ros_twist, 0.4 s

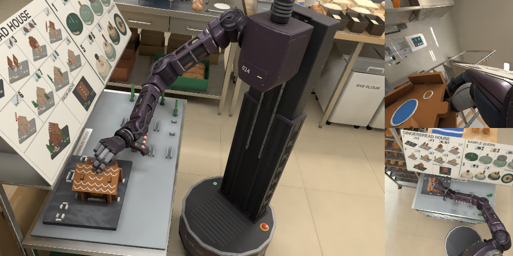R 692 -72 132, 85 12 -52, 42 43 80, 4, tips 12 30 105, 20 46 105, 5 47 106, -9 36 47, -18 35 43. Base. Camera 982 548 855, -57 -53 -63, -74 66 11

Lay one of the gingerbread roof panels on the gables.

twist: {linear: {x: 0.000, y: 0.000, z: 0.000}, angular: {x: 0.00, y: 0.00, z: 0.00}}
gripper: {position: 0.021}
thumb: {thumb_x: 0.000, thumb_y: -0.029, thumb_z: 0.002}
index: {index_x: 0.002, index_y: 0.026, index_z: 0.000}
middle: {middle_x: 0.000, middle_y: 0.031, middle_z: 0.001}
ring: {ring_x: 0.002, ring_y: -0.004, ring_z: 0.005}
little: {little_x: 0.000, little_y: -0.003, little_z: 0.004}
cmd_vel: {linear: {x: 0.000, y: 0.000}, angular: {z: 0.000}}
